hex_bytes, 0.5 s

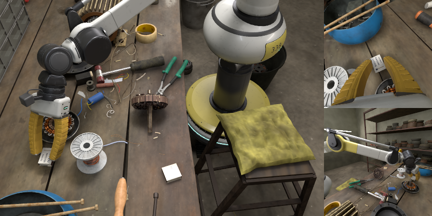R -320 727 455, -18 80 -57, -95 0 30, 35. Camera 1526, -1 76 65, 100 1 0

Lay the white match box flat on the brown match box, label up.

9CF67B48C68C8039EEB58
